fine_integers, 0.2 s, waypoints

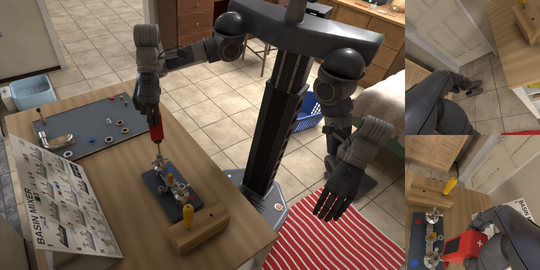R 516 -175 1146, 0 1 -100, 76 65 0, 35, tips 8 21 124, 24 69 125, 7 73 125, -10 43 56, -22 42 51. L 347 351 1016, 0 0 -100, -100 0 0, 96, tips 15 12 123, 21 -106 124, 4 -106 125, -13 -107 122, -28 -104 102. Base. Camera 937 320 1693, -58 -43 -70, -62 78 4
51593,-17523,114584,-13040,-28544,-62,3513,793,2072,12361,2395,6881,12475,721,7289,12544,-1006,4311,5581,-2179,4181,5078,34706,35058,101622,-22210,22196,-38,9600,1503,1199,12308,2111,-10565,12424,401,-10619,12530,-1255,-10691,12154,-2815,-10436,10223,0,0,0

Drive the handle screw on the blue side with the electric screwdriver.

51576,-17565,114963,-12436,-28872,29,2013,2722,6374,10652,2099,5032,11876,529,4994,11659,-1037,4253,5606,-2139,4181,5075,34659,35055,101635,-22203,22187,-35,9600,1501,1196,12309,2112,-10564,12424,401,-10618,12530,-1257,-10691,12154,-2816,-10435,10223,0,-2,1
